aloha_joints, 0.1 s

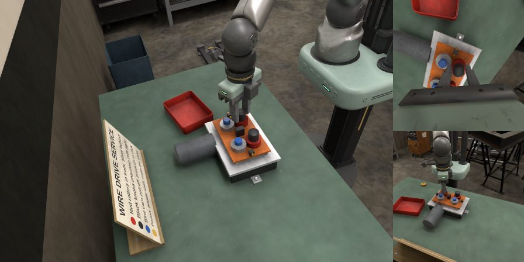R joints -19 27 9 101 -5 53 95, 500 225 105, 0 0 -100, -90 -44 0, 34. Torso joints 505. Camera 727 765 648, -13 -69 -71, -95 30 -12
[-0.327, 0.470, 0.165, 1.761, -0.095, 0.920, 1.650, 0.31, 0.505]

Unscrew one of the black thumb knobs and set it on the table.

[-0.421, 0.466, 0.043, 1.760, -0.024, 0.918, 2.107, 0.31, 0.505]
